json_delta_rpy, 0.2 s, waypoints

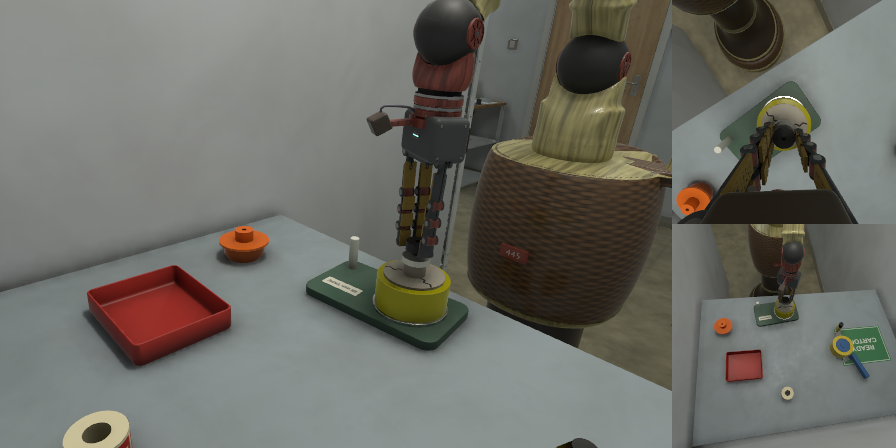R 563 14 132, 0 0 -100, 41 91 0, 34. Base. Camera 1083 379 396, -64 -67 -37, -74 67 6

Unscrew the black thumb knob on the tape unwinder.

{"arm": {"position": {"x": -0.9, "y": 0.1, "z": 0.2}, "rotation": {"roll": 0.0, "pitch": 0.1, "yaw": 2.3}, "grip": 0.33}}
